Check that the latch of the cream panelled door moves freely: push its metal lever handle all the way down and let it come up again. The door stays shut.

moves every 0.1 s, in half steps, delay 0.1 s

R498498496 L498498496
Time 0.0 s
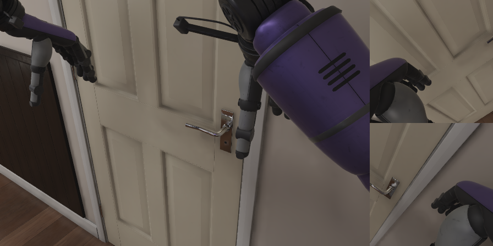C530 R544600416500600500559500581168t526482716i537682718m507683719r478684713l451681680e585595311 L409609493499600500441500419168t526519716i537317718m507317719r478316713l451319680e290602439

L510502493504500498500
L528508483508500494500
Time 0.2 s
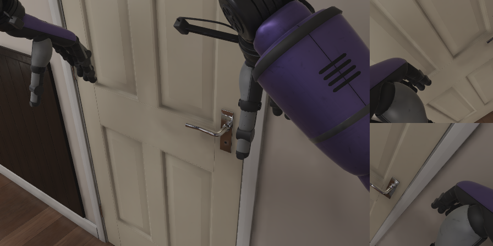C530 R544600416500600500559500581168t526482716i537682718m507683719r478684713l451681680e585595311 L409609492500600500441500419168t526519716i537317718m507317719r478316713l451319680e290602439

L553516472515500489500
L575524462523500483500
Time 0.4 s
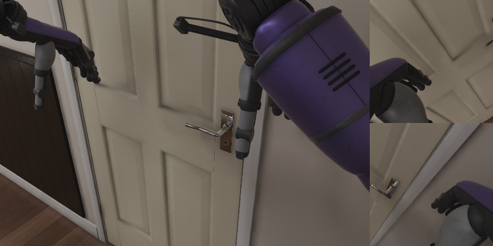C530 R544600416500600500559500581168t526482716i537682718m507683719r478684713l451681680e585595311 L414610491502600504441505419168t526519716i537317718m507317719r478316713l451319680e290603439

L588530456527502481500
L590534455528502479500
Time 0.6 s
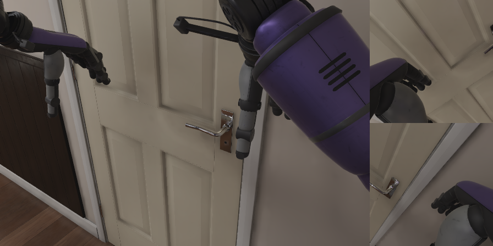C530 R544600416500600500559500581168t526482716i537682718m507683719r478684713l451681680e585595311 L423613487509599514442517420168t526519716i537317718m507317719r478316713l451319680e290606438

L590536457527502477500
L590540457527504477500
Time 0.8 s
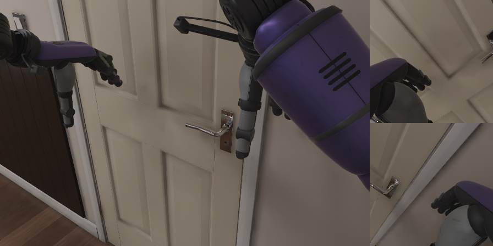C530 R544600416500600500559500581168t526482716i537682718m507683719r478684713l451681680e585595311 L434617484516595525444530423168t526519716i537317718m507317719r478316713l451319680e292611438

L589540460527504477500
R499498498 L586544462527504477500
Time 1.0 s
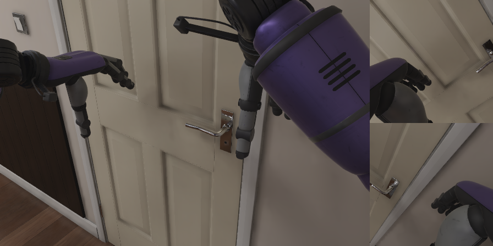C530 R544600416500600500559500581168t526482716i537682718m507683719r478684713l451681680e585595311 L444621480524590536447543427168t526519716i537317718m507317719r478316713l451319680e295619437

L582544463527504477500e549592482
L577544466526504480500
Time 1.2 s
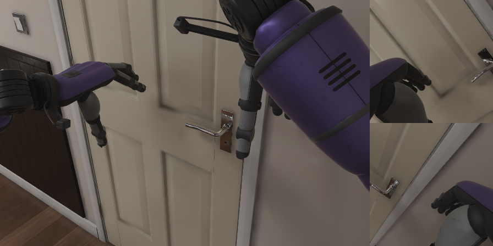C530 R544600416500600500559500581168t526482716i537682718m507683719r478684713l451681680e585595311 L454625477532583546451556433168t526519716i537317718m507317719r478316713l451319680e300628436

L571544468526504480500
L568548472526502480500
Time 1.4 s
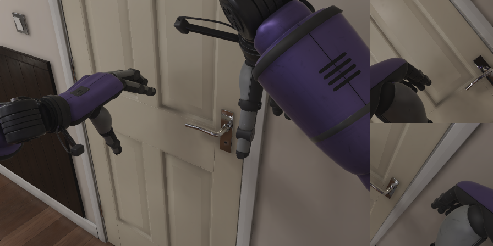C530 R544600416500600500559500581168t526482716i537682718m507683719r478684713l451681680e585595311 L463628474538575554456566439168t526519716i537317718m507317719r478316713l451319680e304638434

L564550476526502480500e540596452
L562550477528502479500e535588447
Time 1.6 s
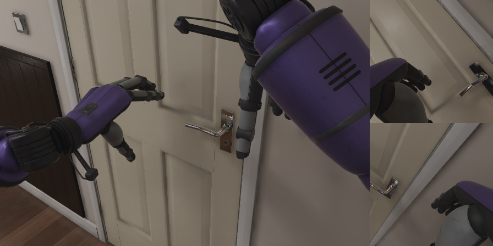C530 R544600416500600500559500581168t526482716i537682718m507683719r478684713l451681680e585595311 L471633472544565562462576447168t526519716i537317718m507317719r478316713l451319680e309650429

L558548478528504479500e534584443
L555550482526504480500e536580442
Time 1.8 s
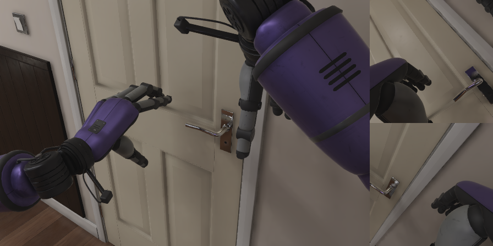C530 R544600416500600500559500581168t526482716i537682718m507683719r478684713l451681680e585595311 L478637470549554569468584456168t526519716i537317718m507317719r478316713l451319680e312659423

L551550486525502482500e537570446
L543546489523502483500
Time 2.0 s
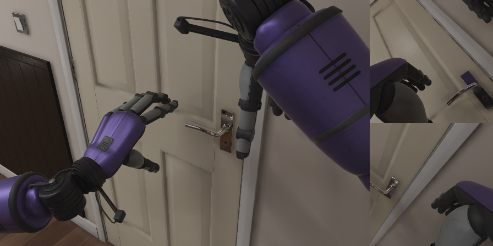C530 R544600416500600500559500581168t526482716i537682718m507683719r478684713l451681680e585595311 L484641469553542574475591466168t526519716i537317718m507317719r478316713l451319680e315669416

L536542488519504485500
L525532493513504490500
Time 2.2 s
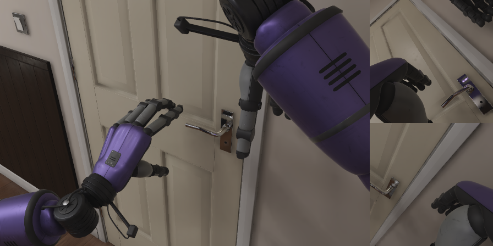C530 R544600416500600500559500581168t526482716i537682718m507683719r478684713l451681680e585595311 L487644468555534577480594473168t526519716i537317718m507317719r478316713l451319680e319675410

L514520498505502496500
hold
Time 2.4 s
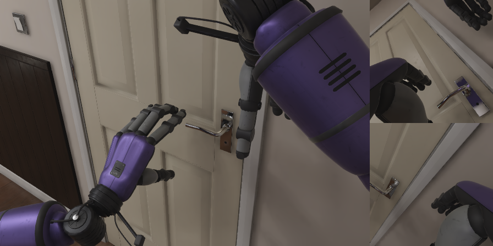C530 R544600416500600500559500581168t526482716i537682718m507683719r478684713l451681680e585595311 L490647467557526578485597479168t526519716i537317718m507317719r478316713l451319680e321679406

L501500497
L499498498
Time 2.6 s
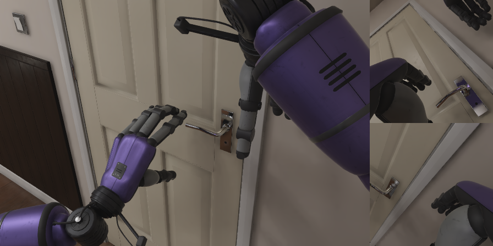C530 R544600416500600500559500581168t526482716i537682718m507683719r478684713l451681680e585595311 L491648468557525578485597480168t526519716i537317718m507317719r478316713l451319680e321680405

L499500498500500500500
hold
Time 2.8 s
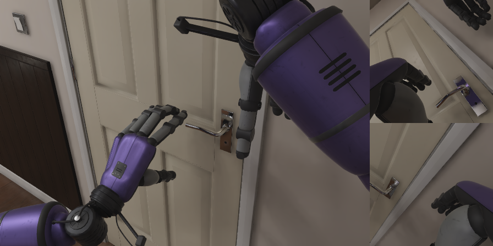C530 R544600416500600500559500581168t526482716i537682718m507683719r478684713l451681680e585595311 L491648468557526578485597479168t526519716i537317718m507317719r478316713l451319680e321680405

hold
hold
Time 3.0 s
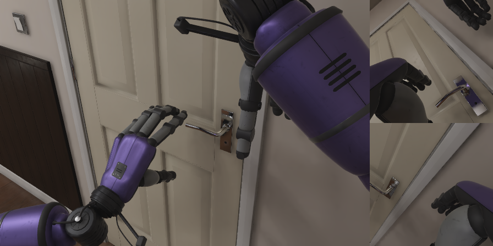C530 R544600416500600500559500581168t526482716i537682718m507683719r478684713l451681680e585595311 L491648468557526578485597479168t526519716i537317718m507317719r478316713l451319680e321680405

hold
L498496496
hold
L497496497
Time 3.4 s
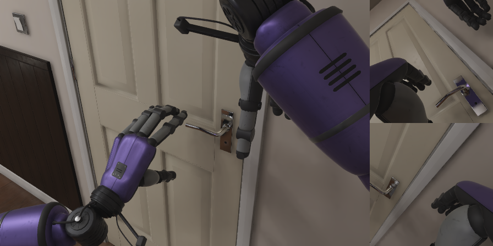C530 R544600416500600500559500581168t526482716i537682718m507683719r478684713l451681680e585595311 L491648468557526578485597479168t526519716i537317718m507317719r478316713l451319680e321680405

hold
L499498498
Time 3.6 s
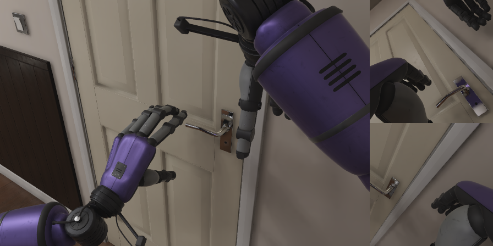C530 R544600416500600500559500581168t526482716i537682718m507683719r478684713l451681680e585595311 L491648467557526578485597479168t526519716i537317718m507317719r478316713l451319680e321680405

hold
L504500505
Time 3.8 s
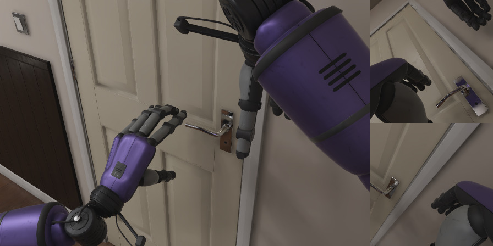C530 R544600416500600500559500581168t526482716i537682718m507683719r478684713l451681680e585595311 L491648467557526578485597479168t526519716i537317718m507317719r478316713l451319680e321680405

L512502517
L525508531501502502500
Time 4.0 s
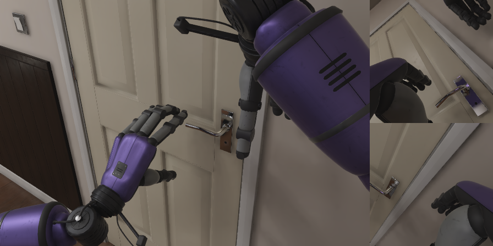C530 R544600416500600500559500581168t526482716i537682718m507683719r478684713l451681680e585595311 L492648469557526578485597479168t526519716i537317718m507317719r478316713l451319680e322680405

L531518541e539494520
L532526543e543498518
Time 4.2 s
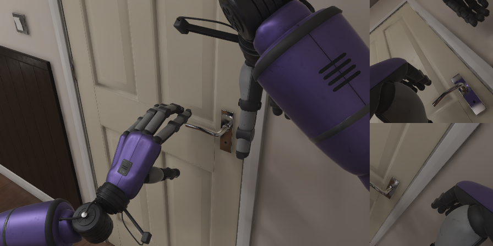C530 R544600416500600500559500581168t526482716i537682718m507683719r478684713l451681680e585595311 L495649473558526578484597480168t526519716i537317718m507317719r478316713l451319680e324680406

L531530539e544502511
L525532531e540504506
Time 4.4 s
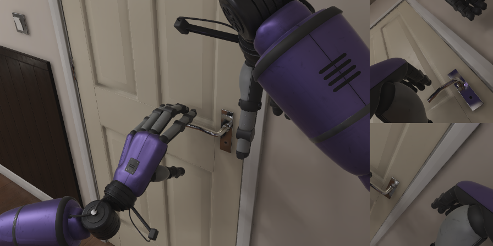C530 R544600416500600500559500581168t526482716i537682718m507683719r478684713l451681680e585595311 L499653478558526578484597480168t526519716i537317718m507317719r478316713l451319680e327679408

L517530523e533502505
R497498497 L509530511497500497500e530506498
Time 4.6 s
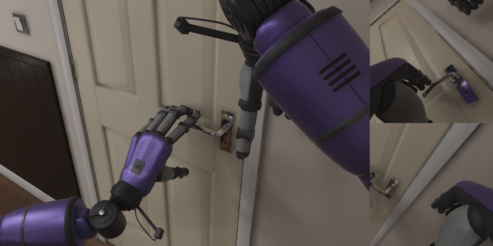C530 R544600416500600500559500581168t526482716i537682718m507683719r478684713l451681680e585595311 L502656481558525578484597480168t526519716i537317718m507317719r478316713l451319680e331680408

L507528501492500493500
L509528491487500486500
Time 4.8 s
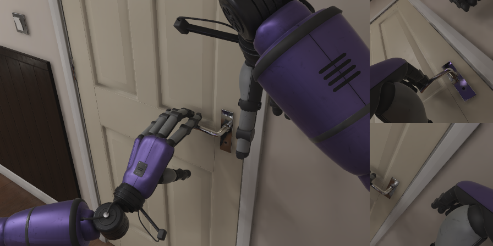C530 R544600416500600500559500581168t526482716i537682718m507683719r478684713l451681680e585595311 L503659482558525577487597479168t526519716i537315717m507317719r478316713l451319680e332680408

L515534489483500481500
L521534488481498478500i500506502
